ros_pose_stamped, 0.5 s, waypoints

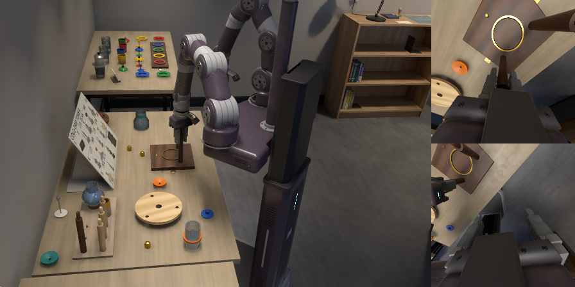R 289 -212 292, 0 0 -100, 5 -100 0, 94. L 368 -26 140, 0 1 -100, -37 -93 -1, 29. Base. Camera -521 1299 1103, 40 -75 -52, -86 -50 6
right_pose: {position: {x: 0.2892, y: -0.2116, z: 0.2918}, orientation: {x: -1.000, y: -0.025, z: 0.001, w: 0.000}}
right_gripper: {position: 0.0940}
left_pose: {position: {x: 0.3683, y: -0.0257, z: 0.1398}, orientation: {x: -0.983, y: 0.186, z: 0.000, w: 0.003}}
left_gripper: {position: 0.0286}
base: {forward: 0.0000, left: 0.0000, turn_left: 0.000}

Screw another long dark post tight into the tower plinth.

right_pose: {position: {x: 0.2891, y: -0.2114, z: 0.2919}, orientation: {x: -1.000, y: -0.025, z: 0.001, w: 0.000}}
left_pose: {position: {x: 0.3677, y: -0.0254, z: 0.1391}, orientation: {x: -0.934, y: -0.358, z: 0.001, w: 0.002}}
base: {forward: 0.0000, left: -0.0001, turn_left: 0.000}
